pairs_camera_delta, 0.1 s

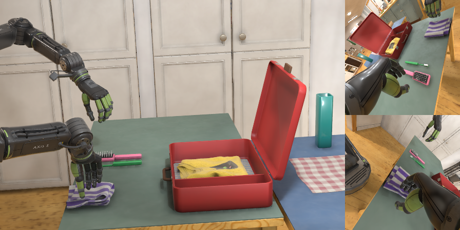R -249 207 1512, 5 96 27, -4 -27 96, 40, tips 15 19 124, 21 74 125, 4 74 125, -13 75 121, -28 77 110. L -268 10 1919, 12 95 27, -77 -8 63, 30, tips 15 -24 124, 21 -69 125, 4 -70 125, -12 -70 122, -28 -72 109. Base. Camera 672, -5 -96 -28

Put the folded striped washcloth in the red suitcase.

R: position x=+0 y=-12 z=+16 rotation rx=-2.1 ry=+0.1 rz=+0.0 grip=+1 thumb thumb_x=+0 thumb_y=+0 thumb_z=+0 index index_x=+0 index_y=+0 index_z=+0 middle middle_x=+0 middle_y=+0 middle_z=+0 ring ring_x=+0 ring_y=+0 ring_z=+0 little little_x=+0 little_y=+0 little_z=+0 | L: position x=+0 y=+0 z=+0 grip=+1 thumb thumb_x=+0 thumb_y=+0 thumb_z=+0 index index_x=+0 index_y=-1 index_z=+0 middle middle_x=+0 middle_y=+0 middle_z=+0 ring ring_x=+0 ring_y=+0 ring_z=+0 little little_x=+1 little_y=+0 little_z=+0 | base forward=+0 left=+0 turn_left=+0.0
